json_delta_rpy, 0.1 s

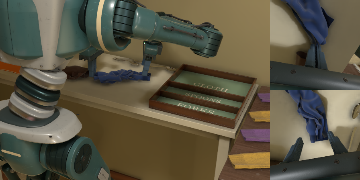R 481 -144 53, 6 23 -97, 92 37 15, 62. L 400 45 28, -1 0 -100, -100 6 1, 2. Base. Camera -886 -650 719, 82 33 -46, 38 -93 1

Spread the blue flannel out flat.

{"right": {"position": {"x": 2.5, "y": -1.0, "z": -3.8}, "rotation": {"roll": -1.6, "pitch": 0.9, "yaw": 0.8}}, "left": {"grip": 0.00}}
